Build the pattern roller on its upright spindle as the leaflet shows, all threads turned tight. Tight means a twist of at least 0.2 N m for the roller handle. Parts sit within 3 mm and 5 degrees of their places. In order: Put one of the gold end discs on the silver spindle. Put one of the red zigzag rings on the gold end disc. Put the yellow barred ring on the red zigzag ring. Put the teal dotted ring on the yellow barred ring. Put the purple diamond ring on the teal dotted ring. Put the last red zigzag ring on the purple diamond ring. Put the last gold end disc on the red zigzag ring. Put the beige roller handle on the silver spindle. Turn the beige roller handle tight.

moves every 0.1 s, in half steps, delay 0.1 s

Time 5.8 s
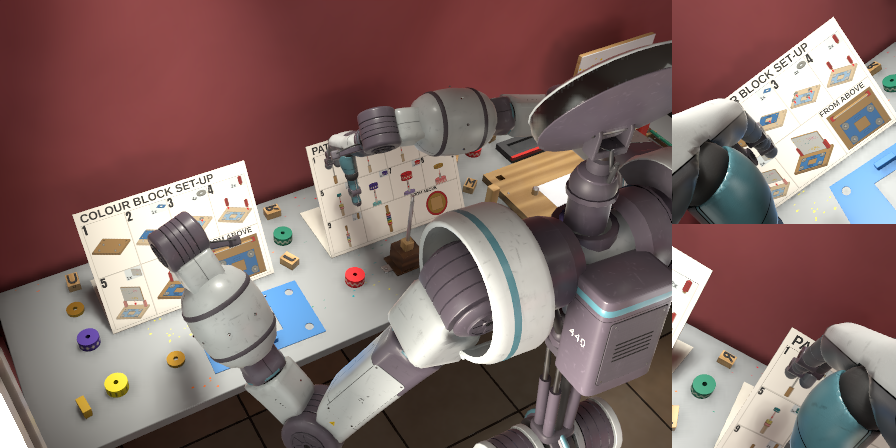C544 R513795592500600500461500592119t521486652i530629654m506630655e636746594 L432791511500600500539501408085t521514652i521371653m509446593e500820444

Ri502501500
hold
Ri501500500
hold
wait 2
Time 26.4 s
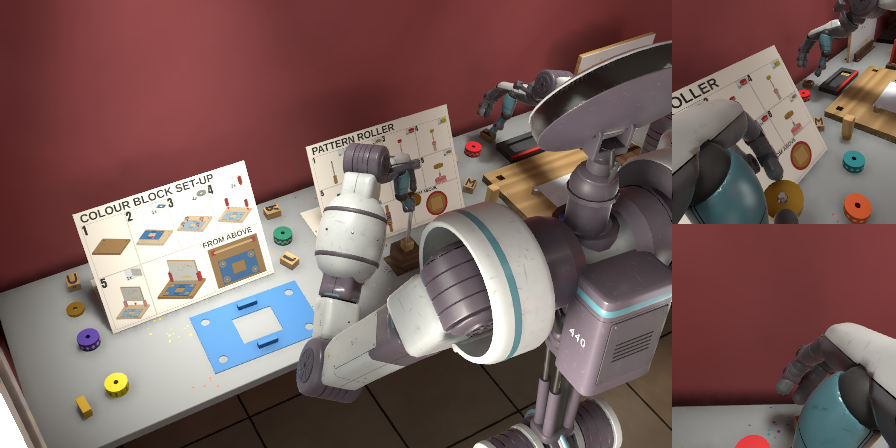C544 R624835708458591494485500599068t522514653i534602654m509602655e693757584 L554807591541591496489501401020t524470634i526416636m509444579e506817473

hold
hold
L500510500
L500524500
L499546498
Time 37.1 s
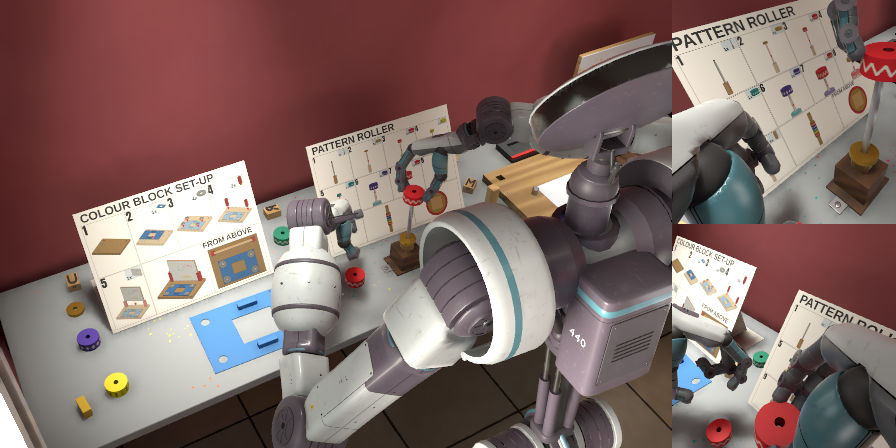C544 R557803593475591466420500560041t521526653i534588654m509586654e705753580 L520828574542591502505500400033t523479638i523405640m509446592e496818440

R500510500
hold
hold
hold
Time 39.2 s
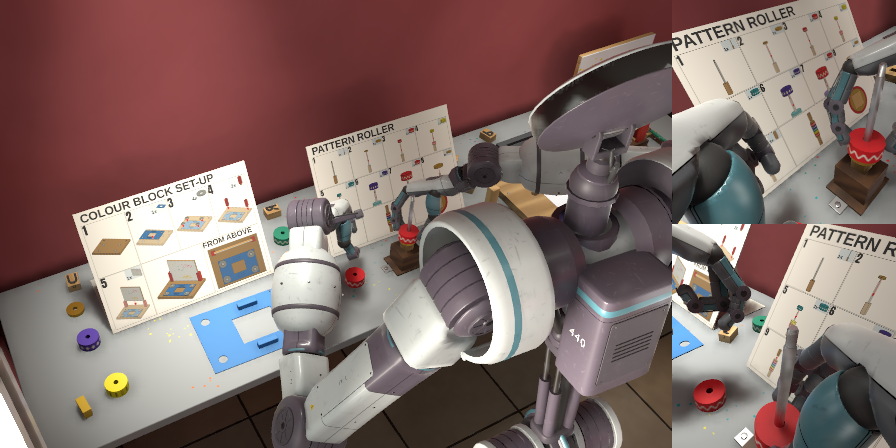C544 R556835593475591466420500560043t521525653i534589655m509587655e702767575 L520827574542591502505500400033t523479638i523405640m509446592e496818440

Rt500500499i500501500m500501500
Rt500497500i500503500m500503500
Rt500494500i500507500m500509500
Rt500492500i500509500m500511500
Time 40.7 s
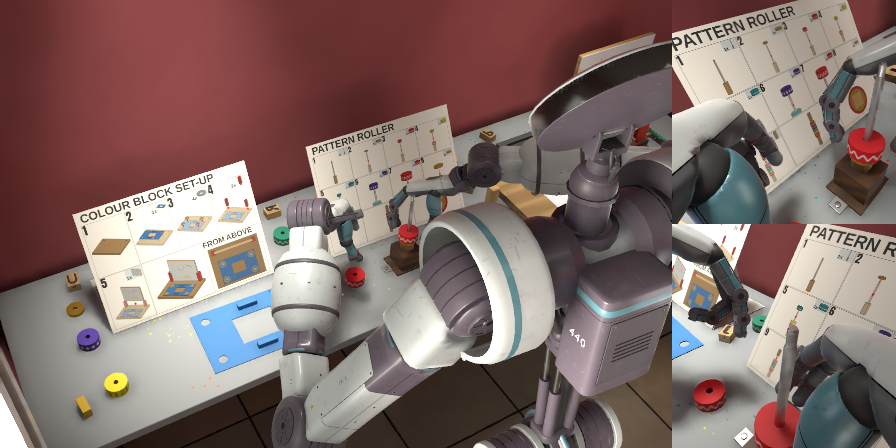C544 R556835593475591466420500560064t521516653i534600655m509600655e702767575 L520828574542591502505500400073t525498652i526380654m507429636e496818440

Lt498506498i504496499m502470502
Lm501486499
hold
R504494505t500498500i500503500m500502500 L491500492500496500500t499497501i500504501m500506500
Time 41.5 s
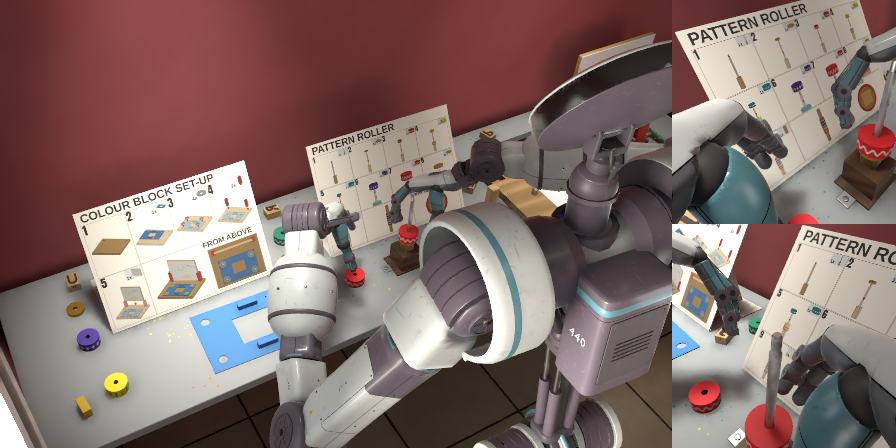C544 R559832596475591466420500560067t521514653i534602655m509602655e704764576 L515828571541591504510500400106t522506654i534380655m509381655e495817435

R573480563500492500500 L392508423500474500500t500490500i500510500m500511500e493484406
R591498570500490500500 L389508422500474500500t500490500i500510500m500511500e497484406
R602512570500486500500 L389508422500474500500t500490500i500504500m500505500e499480412
R607522571498484501500 L389508422500474500500t500498500i500504500m500504500e501478416
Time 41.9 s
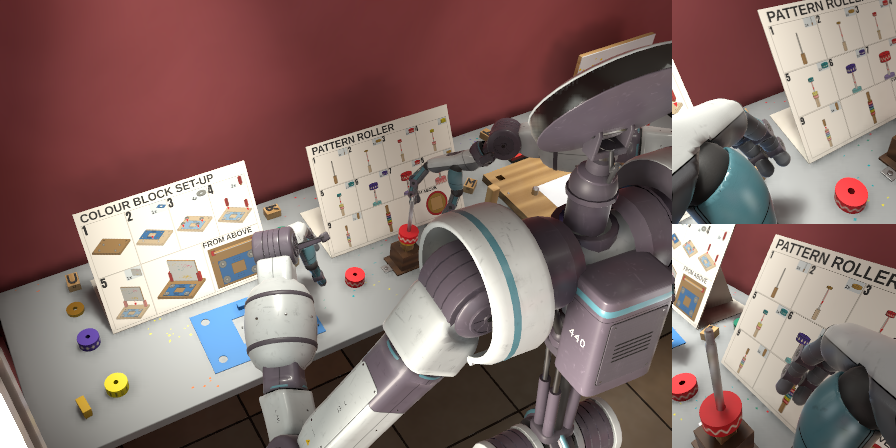C544 R573828609476591466417499556068t521514653i534602655m509602655e712756575 L494829556540591512527501404080t522493654i534393655m509393655e493814416

R607522573500482500500 L387506423500472500500t500498500i500504500e505478423
R608526570499482498500 L389510422498472501500t500498500e509482430
R603522568500484500500 L387508423498472501500e512484439
R593522561500486500500 L389508422498470501500t500501500m500501500
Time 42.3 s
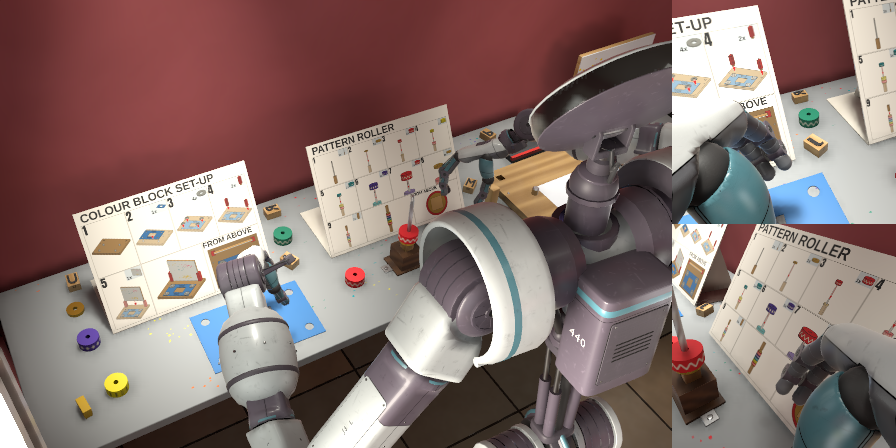C544 R592832621480591463412499547068t521514653i534602655m509602655e719754571 L474830542538590519543501410072t522489654i533397655m509397655e494810399

R577518551500488500500 L389508422499470503500t500495499i500503499m500504499
R553512534499492498500 L389510422499472503500t500499500i500500499m500500499
R526508517499496498500 L389510422500472500500t500496500i500501500m500501500
R509502508 L387508423500470500500t500501500i500498500m500498500
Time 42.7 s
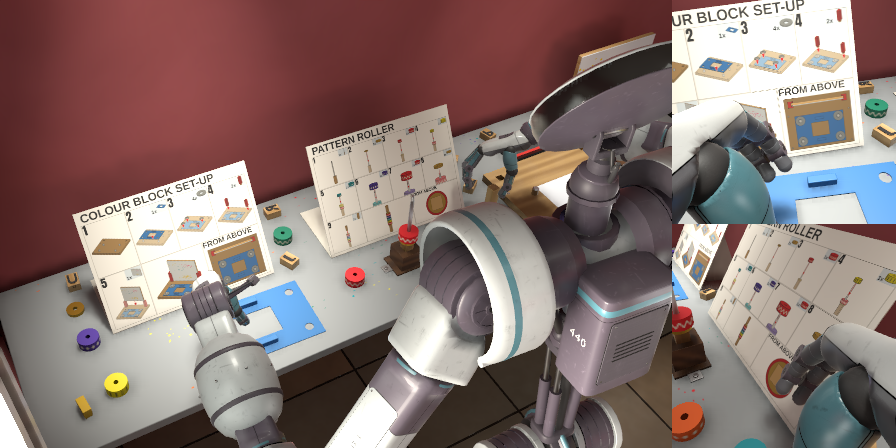C544 R612836634483591461407499538068t521514653i534602655m509602655e720756570 L448832524533591527562501422065t522485653i533400654m509400654e497807389

L389508422498470501500
L389508422498470501500i500499500e508498487
L390508424499472503500
L390510424499474503500
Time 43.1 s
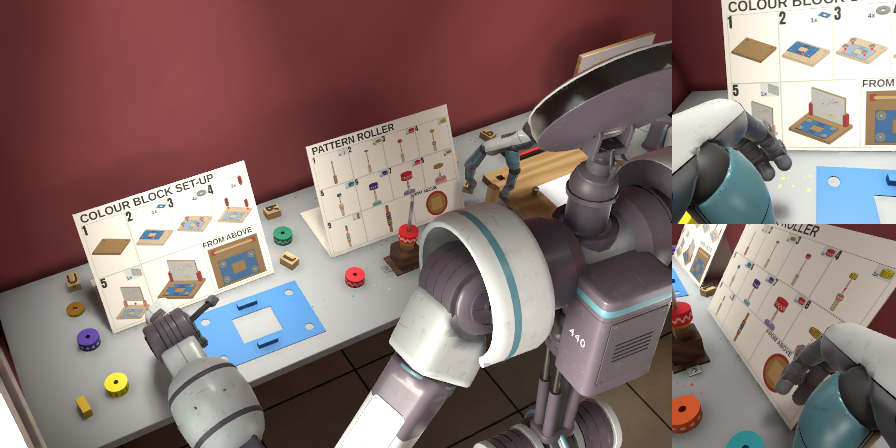C544 R613836635484591461407499537068t521514653i534602655m509602655e719756570 L425833508527590533577500437068t522486653i533398654m509398654e499805384

L390508424499474503500
L392508425500474500500
L398508430500474500500
R500500500 L414506441498478501500
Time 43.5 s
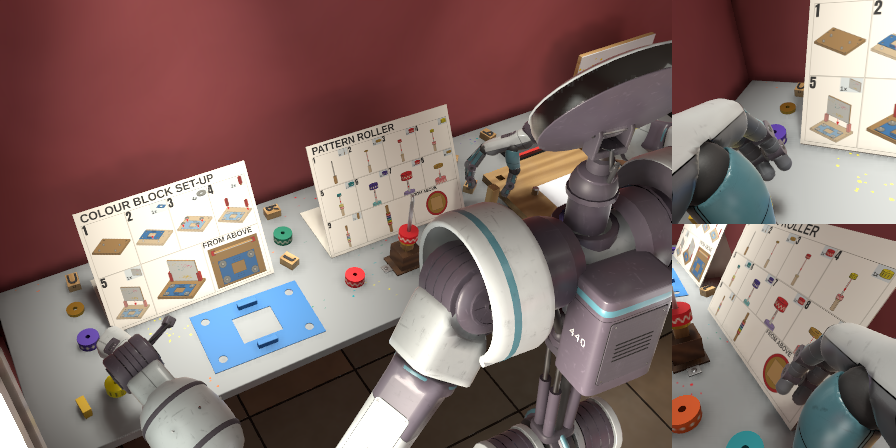C544 R613836635484591461407499537068t521514653i534602655m509602655e719756570 L405834494521590537587501450068t522486653i533398654m509398654e498803382

L436506457499482503500
R500500500500498500500 L462504474499488503500
L484502488
hold
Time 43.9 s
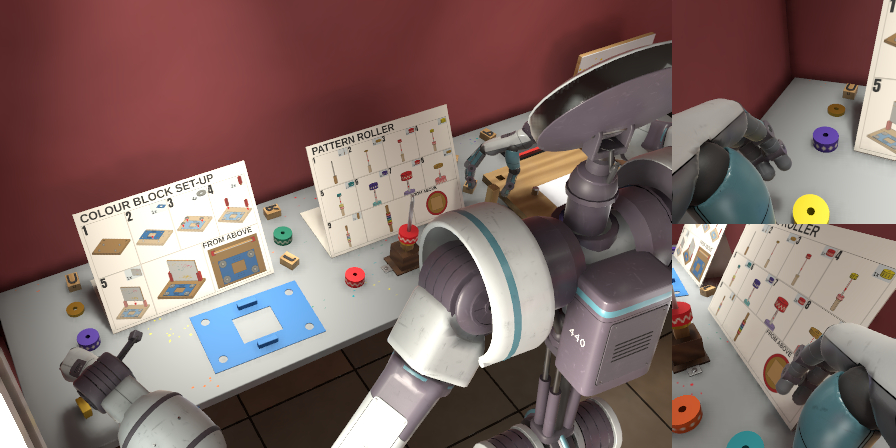C544 R613836635484591461407500537068t521514653i534602655m509602655e719756570 L388835482515590540593501463068t522486653i533398654m509398654e496802383

hold
R500500500
L499506504
L499516509
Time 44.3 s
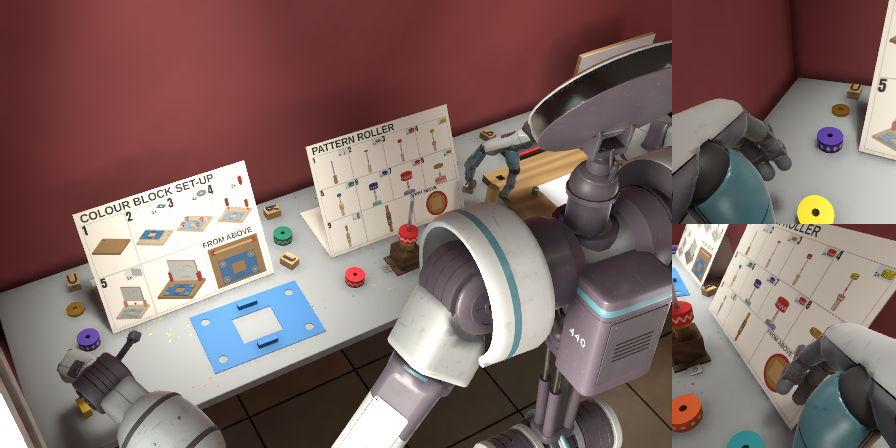C544 R613836635484591461407500537068t521514653i534602655m509602655e719756570 L387835482515591540593501464068t522486653i533398654m509398654e496802383

L497530516
L493546523
L495554529
L500552525
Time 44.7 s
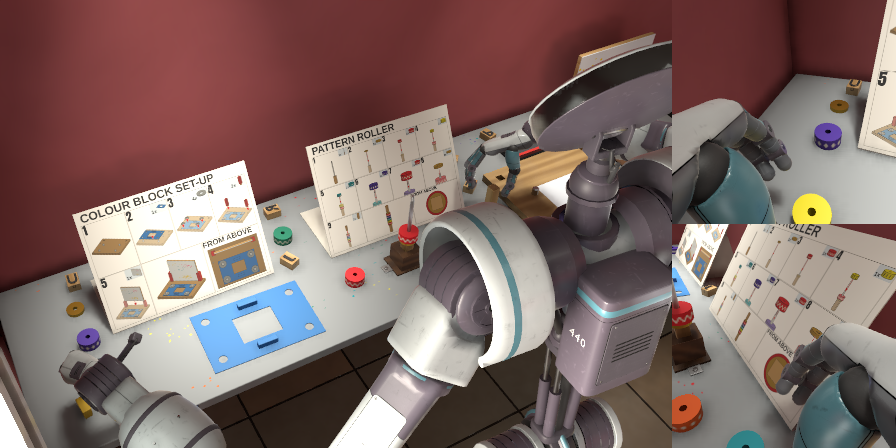C544 R613836635484591461407500537068t521514653i534602655m509602655e719756570 L386841485515591540593501464068t522486653i533398654m509398654e495804386

L505546522500500500500
L506542519
L507538517t500496500i500504500m500503500
L504530513t500495500i500505500m500505500
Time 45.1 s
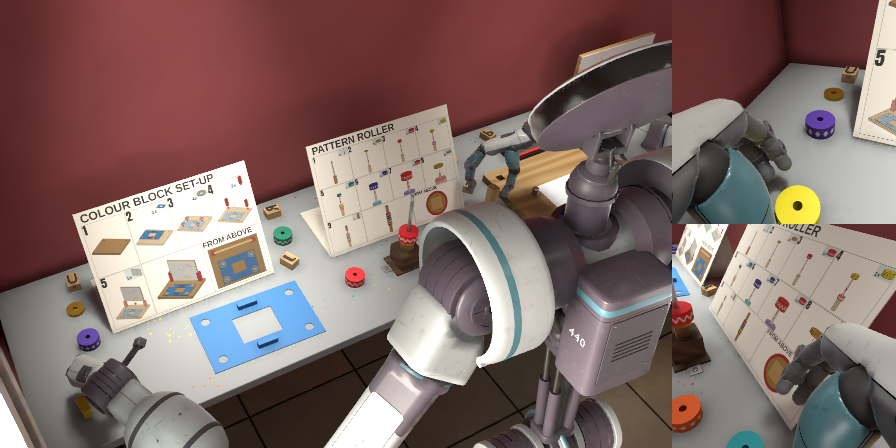C544 R613836635484591461407500537068t521514653i534602655m509602655e719756570 L387851490515591540593500464068t522486653i533398654m509398654e496807391

L503520510t500499500i500500501m500500501
Lt500495500i500502500m500502500
L503502501t499500500
Lt500497500i500502500
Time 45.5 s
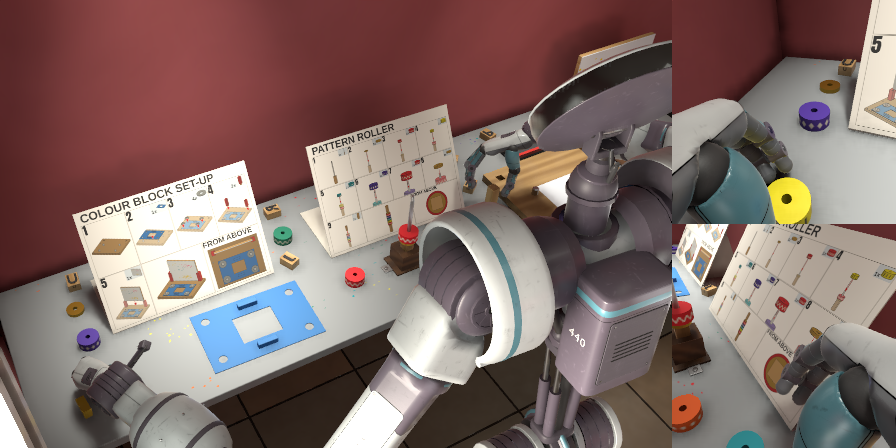C544 R613836635484591461407500537068t521514653i534602655m509602655e719756570 L387855492515591540593501464062t522482653i534401655m509400655e496808393

Lt500493499i500504500m500505499
Lt500498500i500503500m500503500
Lt500496500i500505500m500504500
Lt500497500i500505500m500504501
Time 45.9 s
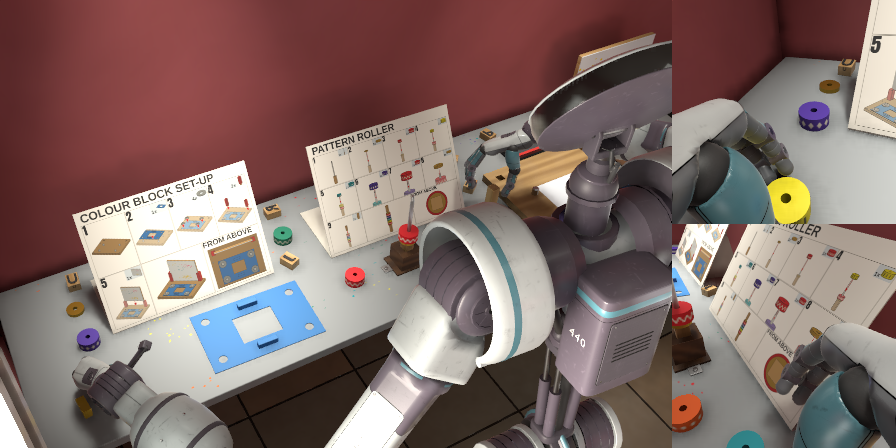C544 R613836635484591461407500537068t521514653i534602655m509602655e719756570 L388855492515591540593501464052t522477653i533405655m509405654e497808393

Li500505500m500504500
Lt500497500i500505500m500504500
Lt500502500i500499500m500505500
Li500499500
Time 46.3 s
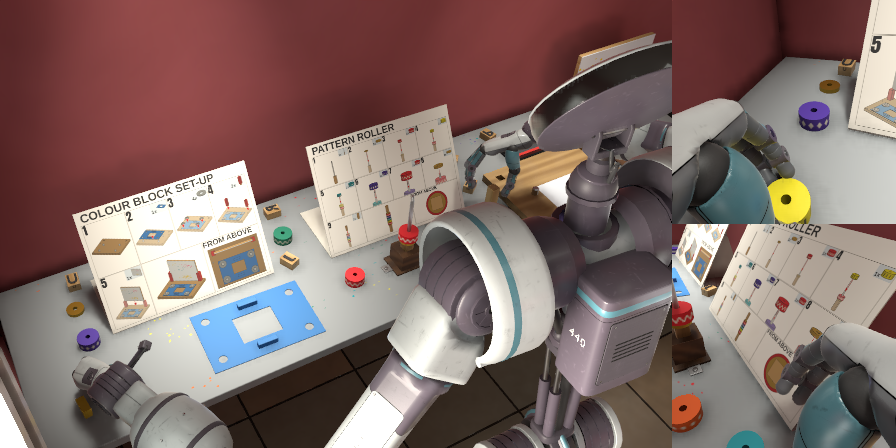C544 R613836635484591461407500537068t521514653i534602655m509602655e719756570 L387855492515591540593501464046t522475653i534410655m509409654e497808393

Lt499500500i500501500m501500500
Lt500491499i500505499m500501499
Lt501484498i499508499m500504499
Lt501482497i499509499m499508498
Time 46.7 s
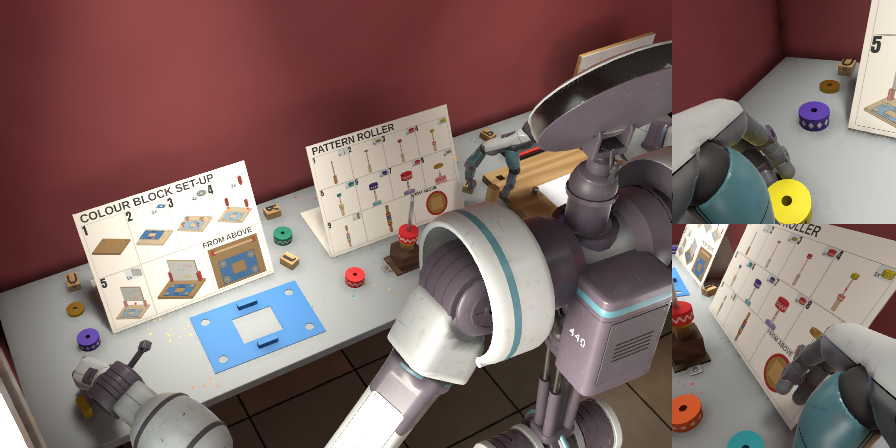C544 R613836635484591461407500537068t521514653i534602655m509602655e719756570 L388855492515591540593501464045t521476653i534411655m509411654e497808393

Li499509498
Lt501483497i499511498m500509497
hold
hold
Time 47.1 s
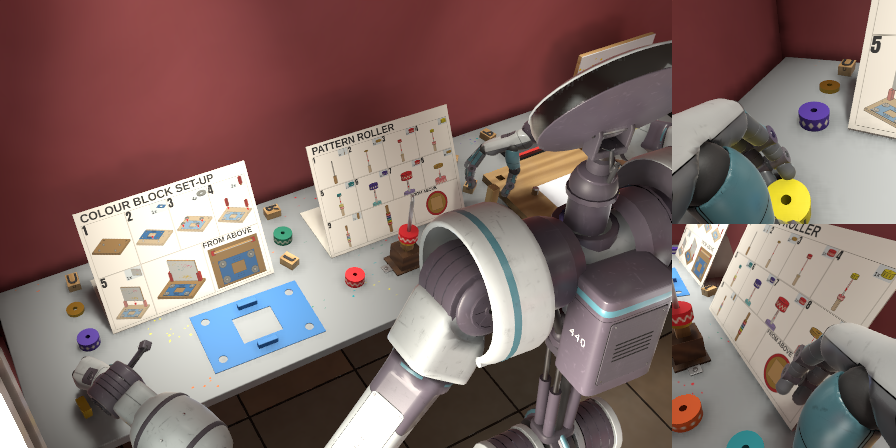C544 R613836635484591461407500537068t521514653i534602655m509602655e719756570 L388855492515591540593501464041t521474653i534412655m508412654e497808393

L499484498
L500462500
L506438506500502500500
L521426512500506500500
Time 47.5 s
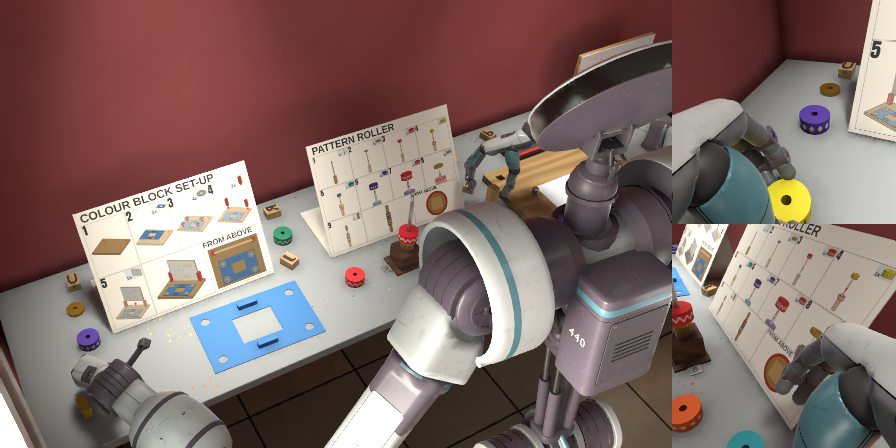C544 R613836635484591461407500537068t521514653i534602655m509602655e719756570 L387852491515591540593501464041t521474653i534412655m509413654e496808392

L547432529500512500500
L575444545500518500500
L597460561500524500500
L608466569499528498500
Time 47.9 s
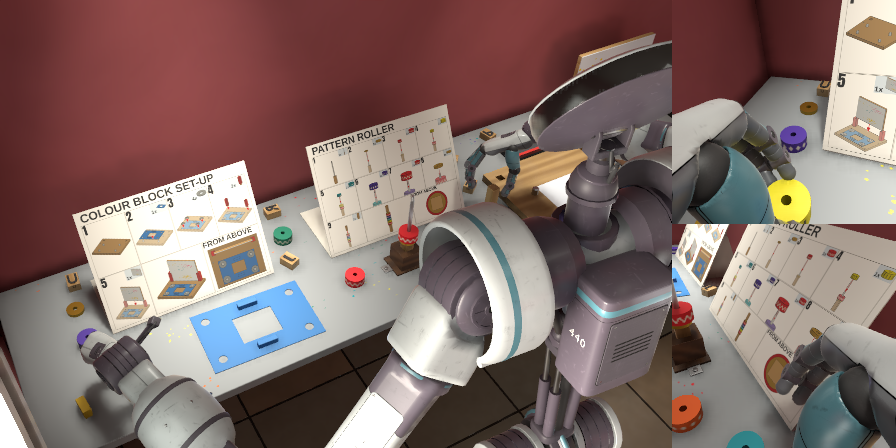C544 R613836635484591461407499537068t521514653i534602655m509602655e719756570 L394840496517591539591501459041t521474653i534412655m509413654e496806389

L615470572501528497500
L615468570501528497500
L615470570501528497500
L615468572500528500500
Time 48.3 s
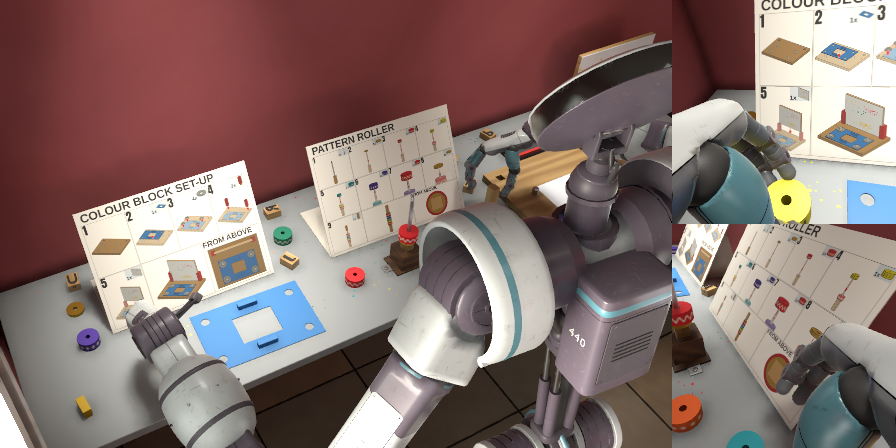C544 R613836635484591461407500537068t521514653i534602655m509602655e719756570 L417833509523591535582501443041t521474653i534412655m509413654e497806388

L616468574500528500500
L616466574501530497500t502482496m500508498
L615468572501530497500
L615468572501530497500e480506542
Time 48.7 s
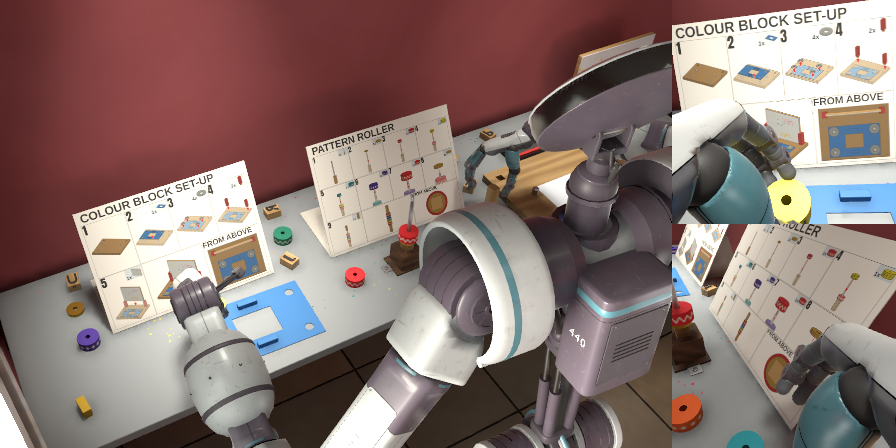C544 R613836635484591461407500537068t521514653i534602655m509602655e719756570 L444825526530591529567501426041t521474653i534412655m509413654e495806392

L615466572499530498500e479508553
L614464575499528498500
L614464575501528497500
L615468572501528497500
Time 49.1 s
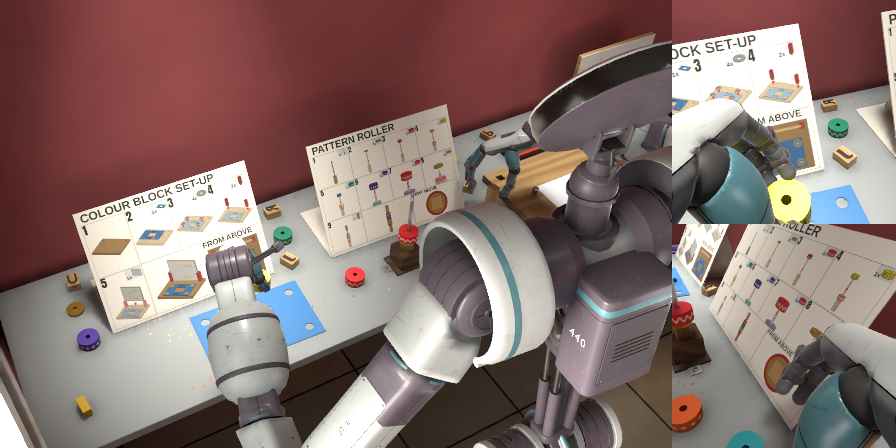C544 R613836635484591461407499537068t521514653i534602655m509602655e719756570 L468819540535591521551500414041t521474653i534412655m509412654e490808402

L617466572502530499500
L618464574502530499500
L618464574501528497500e493514603
L618464574499526498500e503518608
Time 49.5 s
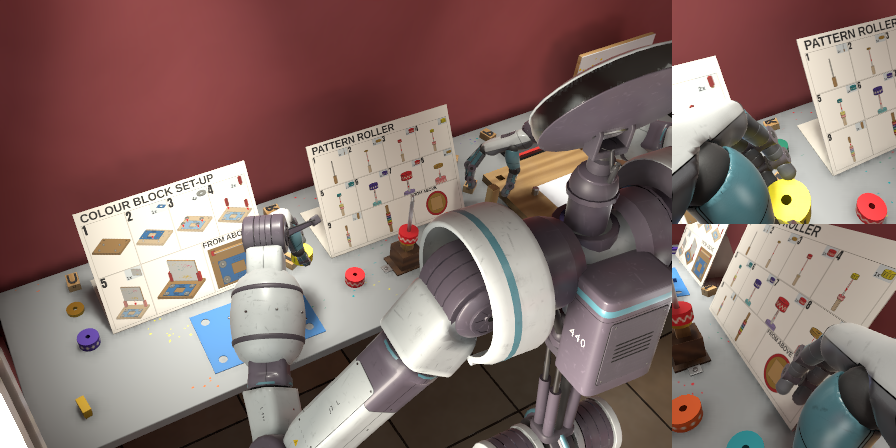C544 R613836635484591461407500537068t521514653i534602655m509602655e719756570 L491812555539591514533501406041t521474653i534412655m509412654e485809417

L617464572499524498500e509516613
L617460572502524499500e514510615
L617462570502524499500
L617460570502524499500
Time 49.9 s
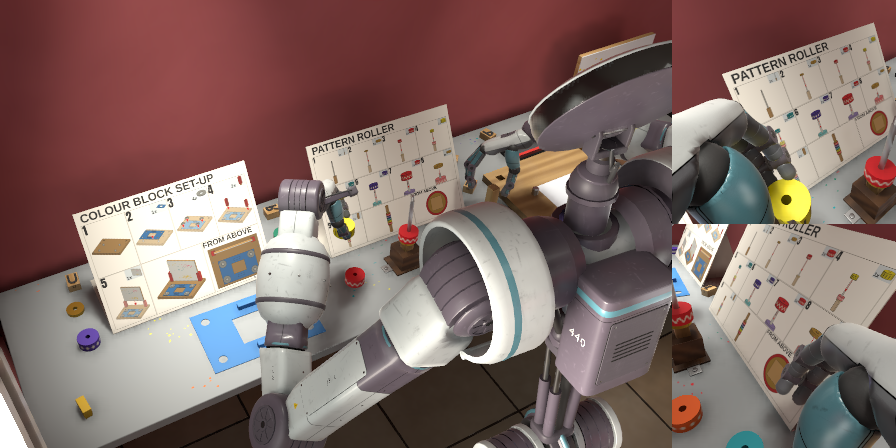C544 R613836635484591461407500537068t521514653i534602655m509602655e719756570 L515805569541591506516500401041t521474653i534412655m509412654e486812440

L618462567499522498500
L616464568499522498500
L606468563502522499500
L592474552502520499500e541494590
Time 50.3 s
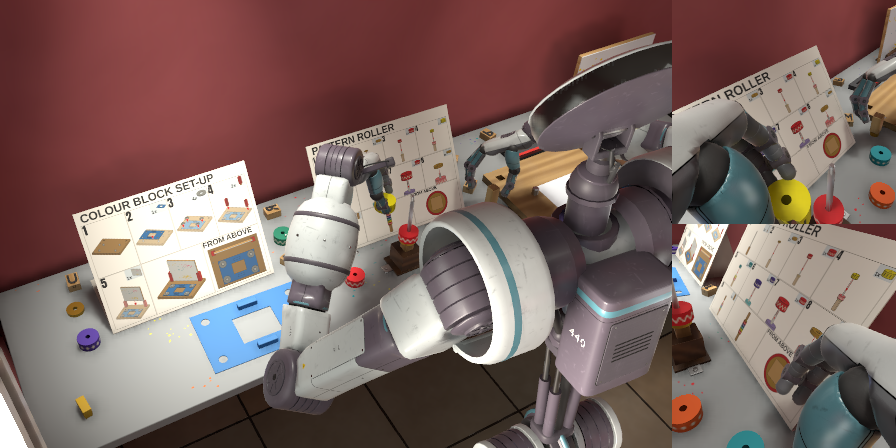C544 R613836635484591461407500537068t521514653i534602655m509602655e719756570 L536798581542591500501500400041t521474653i534412655m509412654e491811465

L563494534502512499500
L535512518502506499500
L511516507
hold
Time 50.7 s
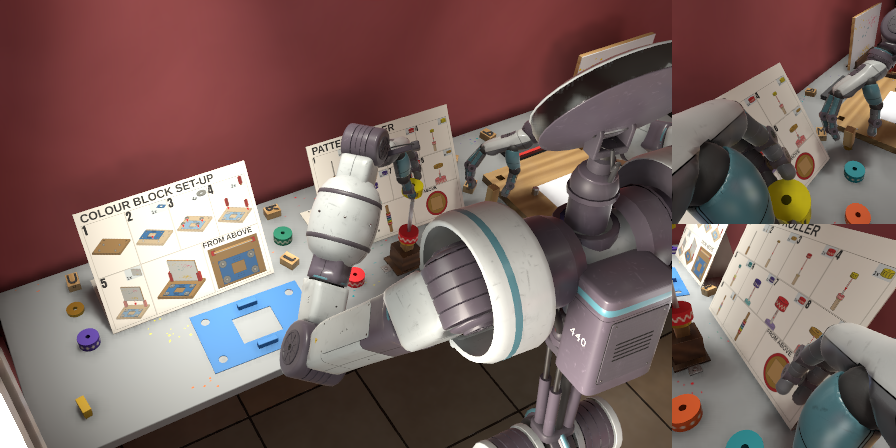C544 R613836635484591461407500537068t521514653i534602655m509602655e719756570 L553796591541591496489500401041t521474653i534412655m509412654e498811478

hold
hold
L500496500501500496500t503482497
L499492498504500492500
